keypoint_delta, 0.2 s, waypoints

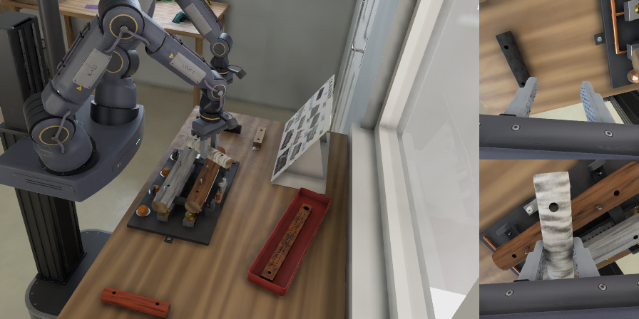R -24 745 1064, 0 100 0, -65 -1 -76, 33. L -11 752 1387, 0 100 0, -56 0 -83, 56. Base. Camera 910, 6 58 81, 100 -9 0

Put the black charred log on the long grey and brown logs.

R488497558480500473520500526 L521511560515500491484500507 B500500500
